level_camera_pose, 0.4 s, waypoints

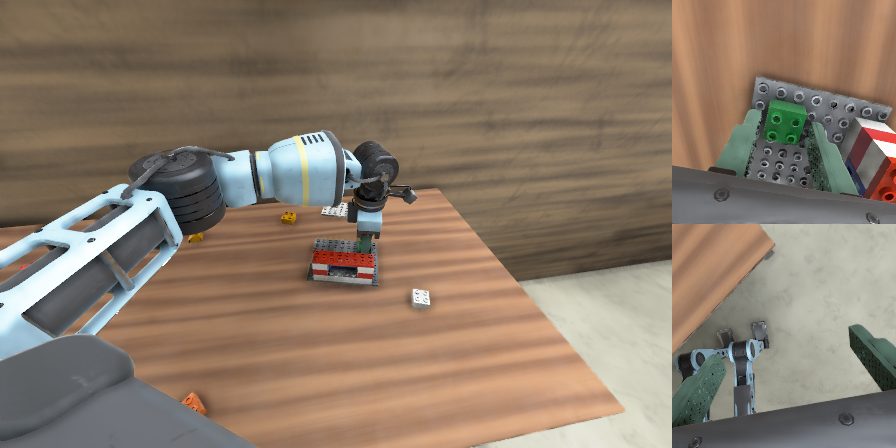R 405 254 -7, 1 100 0, 93 0 -36, 110. L 70 420 395, 0 100 0, -9 0 -100, 41. Base. Head 21 42. Camera 454, 0 67 74, 100 0 0
R601563248501600500593500464110 L518605349500600500491500400041 B500500500 E500500

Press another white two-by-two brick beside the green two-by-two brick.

L522589343500600500488500401053
